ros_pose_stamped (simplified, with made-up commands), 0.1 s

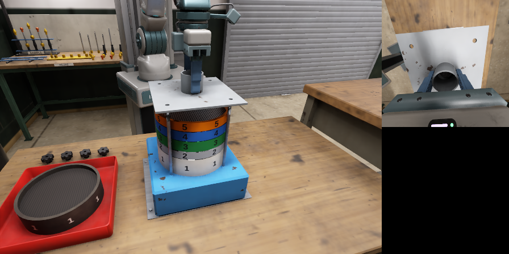R 542 -115 305, 0 -1 -100, 94 -33 0, 54. Base. Camera 943 -386 461, -72 48 -50, 55 83 1
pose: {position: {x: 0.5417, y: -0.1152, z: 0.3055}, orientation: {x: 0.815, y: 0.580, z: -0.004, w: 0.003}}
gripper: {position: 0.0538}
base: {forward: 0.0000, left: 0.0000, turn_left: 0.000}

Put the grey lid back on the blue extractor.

pose: {position: {x: 0.5417, y: -0.1152, z: 0.3054}, orientation: {x: 0.815, y: 0.580, z: -0.004, w: 0.003}}
gripper: {position: 0.0438}
base: {forward: -0.0001, left: 0.0000, turn_left: 0.000}
